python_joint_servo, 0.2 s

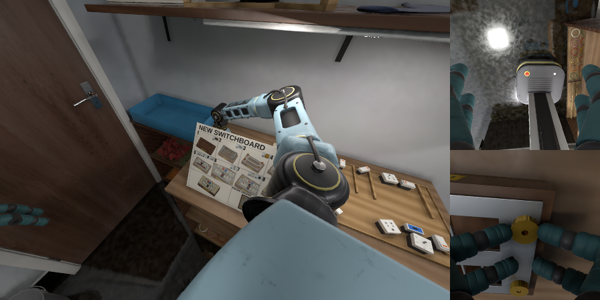R joints 92 71 -122 72 -85 61 166, 457 -547 42, 2 -8 -100, 97 24 0, 20, tips 18 -18 109, 19 18 109, -19 14 107, -19 -14 108. L joints 118 30 -115 84 -65 83 -42, 523 142 271, 0 0 -100, 0 -100 0, 112, tips 19 66 131, 19 -66 131, -19 -66 131, -19 66 131. Torso joints 702. Base. Head -54 46. Camera 101 -67 624, 40 -57 -72, -81 -58 0
right.servo_j([1.607, 1.247, -2.121, 1.254, -1.480, 1.067, 2.905])
right.gripper.move(0.020)
right.move_thumb(0.018, -0.018, 0.109)
right.move_index(0.019, 0.018, 0.109)
right.move_middle(-0.019, 0.014, 0.107)
right.move_ring(-0.019, -0.014, 0.108)
left.servo_j([2.054, 0.521, -1.999, 1.472, -1.139, 1.453, -0.736])
left.gripper.move(0.112)
left.move_thumb(0.019, 0.066, 0.131)
left.move_index(0.019, -0.066, 0.131)
left.move_middle(-0.019, -0.066, 0.131)
left.move_ring(-0.019, 0.066, 0.131)
torso.move(0.702)
base.move(0.000, 0.000, 0.000)
head.move(-0.949, 0.799)

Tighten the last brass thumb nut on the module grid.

right.servo_j([1.598, 1.246, -2.109, 1.250, -1.476, 1.055, 2.718])
right.gripper.move(0.026)
right.move_thumb(0.018, -0.022, 0.109)
right.move_index(0.019, 0.022, 0.109)
right.move_middle(-0.019, 0.018, 0.107)
right.move_ring(-0.019, -0.019, 0.108)
head.move(-0.946, 0.799)
